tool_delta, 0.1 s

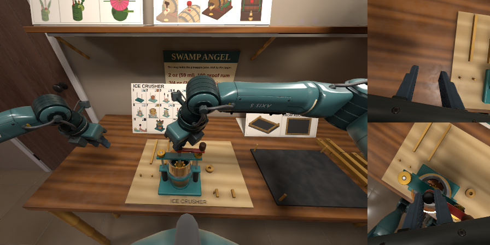R -14 310 290, -24 94 25, 73 0 68, 19. L -313 366 346, 4 94 34, 99 0 -14, 35. Base. Camera 550, 0 61 80, 100 0 0

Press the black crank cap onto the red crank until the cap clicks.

R499500502500500500515 L500500500 B500500500
